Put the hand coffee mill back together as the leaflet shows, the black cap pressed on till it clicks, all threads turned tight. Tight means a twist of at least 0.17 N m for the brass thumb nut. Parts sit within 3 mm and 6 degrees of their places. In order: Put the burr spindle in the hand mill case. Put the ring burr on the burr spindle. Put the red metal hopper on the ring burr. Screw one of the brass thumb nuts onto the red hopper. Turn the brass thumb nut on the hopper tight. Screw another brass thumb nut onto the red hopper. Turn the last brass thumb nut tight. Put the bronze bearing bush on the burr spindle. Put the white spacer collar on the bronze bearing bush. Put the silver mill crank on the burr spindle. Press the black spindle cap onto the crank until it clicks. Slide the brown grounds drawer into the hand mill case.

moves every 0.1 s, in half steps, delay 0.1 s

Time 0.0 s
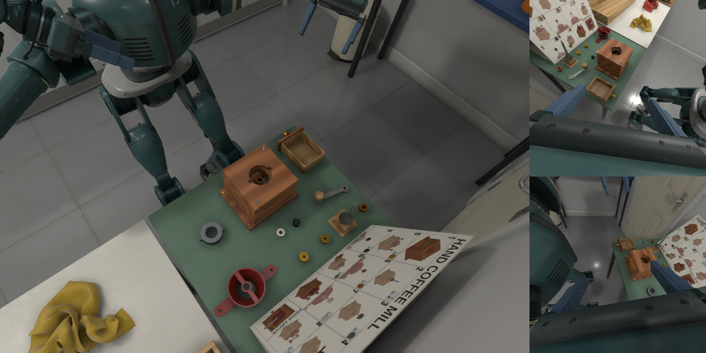C562 R436620380577561520549463421110e361640327 L541638419461566436415501552110e540642513

hold
B503497499
B512491497
B522483495
B531476493
B537471491
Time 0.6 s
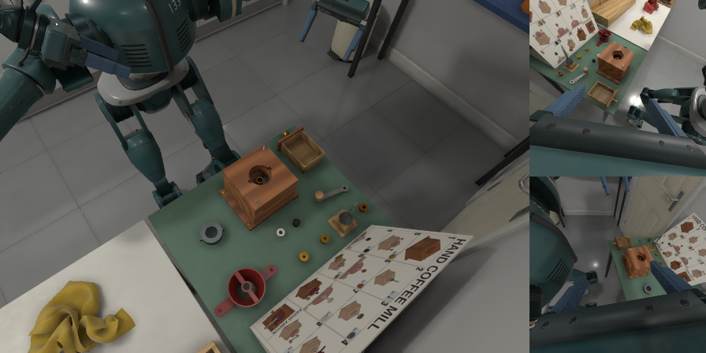C562 R435619372577561519549463421110e360640322 L541638409460566436415501553110e541642506

B538470490
B535473491
B528479493
B518486496
hold
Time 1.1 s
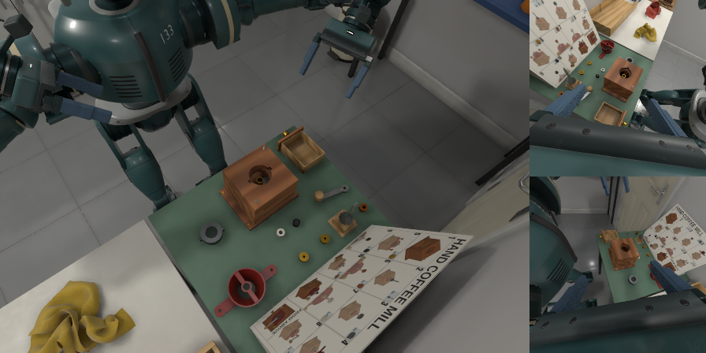C562 R433620347578561517546463419110e356640298 L540638381458566438417500556110e543642476

hold
hold
hold
hold
hold
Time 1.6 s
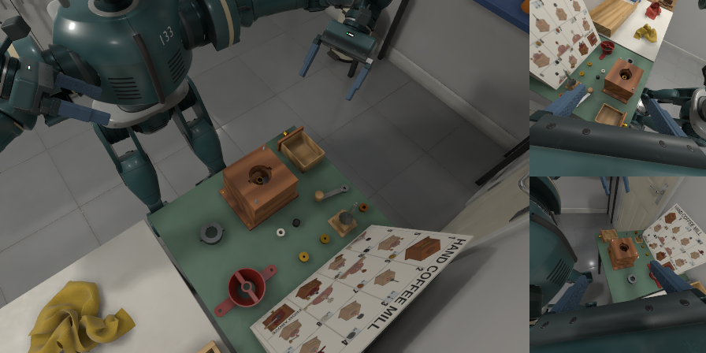C562 R433620347578561517546463419110e356640298 L540638382458566437417501556110e543642476

hold
hold
L507514485502490498460
L514528466505478497460
L524544445507464497460
L531558430509454497460
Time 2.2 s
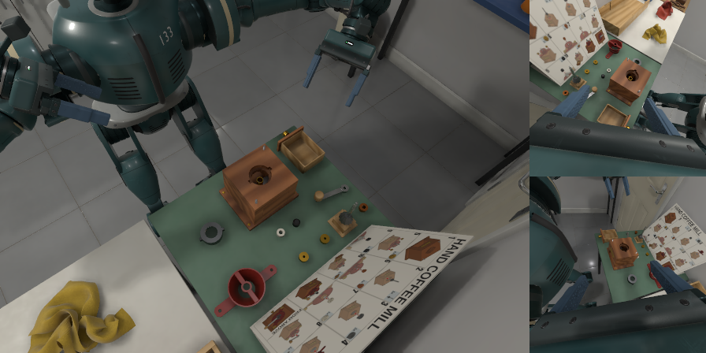C562 R433620347578561516546463419110e356640298 L542642377467568435411501546091e543642476

L535570421511446496460
L536574415511440496460
L536576413513436498463
L536576415512434500500
L535578419512434500500
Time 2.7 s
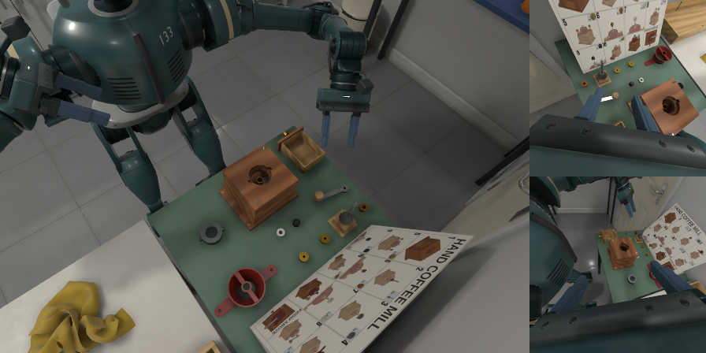C562 R433620347578561516546463419110e356640298 L551662354504575435400500494046e548653460

L534578423512436502500
L531570428512442502500
L526562438510450502500
L518546455506462503500
L513530472504474503500
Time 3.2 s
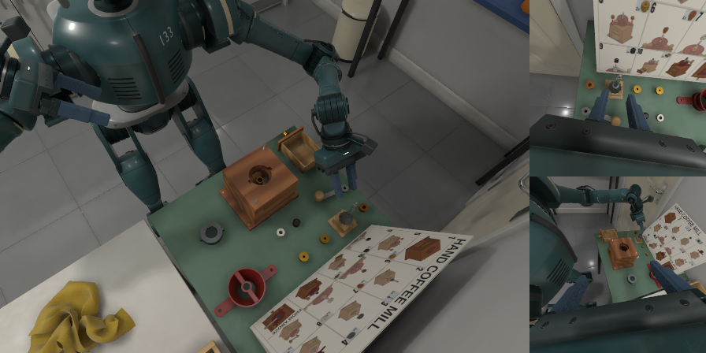C562 R433620347578561516546463419110e356640298 L559680335532582452416500445032e547664432

L508516487502486500500
hold
hold
hold
L507514495
L514528488500500502500
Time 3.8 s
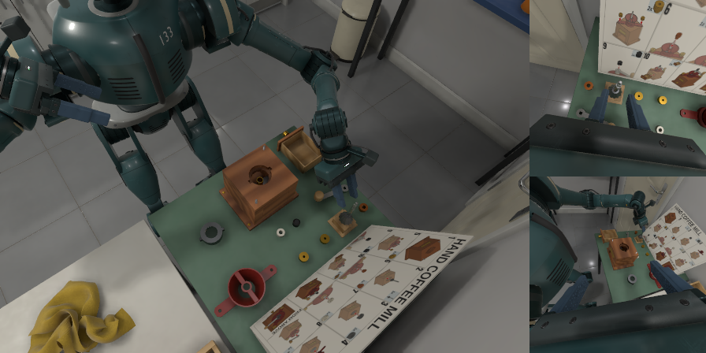C562 R433620347578561516546463419110e356640298 L561683332535582456421500438032e545666426

L517538483
L516540481
L513536482
L513528486
L508516491
